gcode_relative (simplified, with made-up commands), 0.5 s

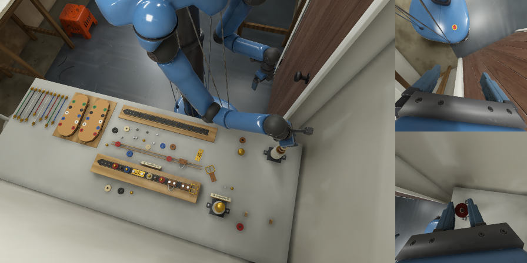R 588 44 1055, 31 48 -82, 83 -56 -1, 32. L 236 238 876, 0 0 -100, 0 100 0, 94. Base. Camera 607 -420 1953, -30 18 -94, 59 80 -4

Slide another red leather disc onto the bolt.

T1 G91 G1 X-0.7 Y-0.4 Z-28.7 A-0.1 B-0.2 C0.2 S23.1
